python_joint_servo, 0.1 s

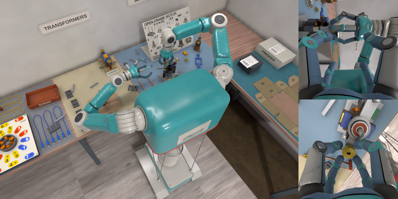R joints 102 54 -81 116 -75 82 100, 387 -134 154, 0 1 -100, -95 31 1, 31, tips 0 -22 123, 22 0 123, 0 22 123, -21 0 123. L joints 40 46 -40 126 -77 25 8, 371 4 204, 8 -100 -1, 70 5 71, 76, tips 0 44 123, 45 0 123, 0 -45 123, -45 0 123. Torso joints 366. Base. Camera -368 390 1128, 47 -26 -84, -46 -89 1
right.servo_j([1.778, 0.947, -1.409, 2.029, -1.300, 1.438, 1.743])
right.gripper.move(0.031)
right.move_thumb(0.000, -0.022, 0.123)
right.move_index(0.022, 0.000, 0.123)
right.move_middle(0.000, 0.022, 0.123)
right.move_ring(-0.021, 0.000, 0.123)
left.servo_j([0.698, 0.796, -0.707, 2.196, -1.346, 0.438, 0.147])
left.gripper.move(0.076)
left.move_thumb(0.000, 0.044, 0.123)
left.move_index(0.045, 0.000, 0.123)
left.move_middle(0.000, -0.045, 0.123)
left.move_ring(-0.045, 0.000, 0.123)
torso.move(0.366)
base.move(0.000, 0.000, 0.000)

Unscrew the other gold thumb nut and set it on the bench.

right.servo_j([1.775, 0.950, -1.407, 2.033, -1.301, 1.439, 1.725])
right.gripper.move(0.027)
right.move_thumb(0.000, -0.018, 0.123)
right.move_index(0.018, 0.000, 0.123)
right.move_middle(0.000, 0.019, 0.123)
right.move_ring(-0.016, 0.000, 0.123)
left.servo_j([0.698, 0.796, -0.707, 2.196, -1.346, 0.438, 0.148])
left.move_thumb(0.000, 0.045, 0.123)
base.move(0.000, 0.000, 0.001)
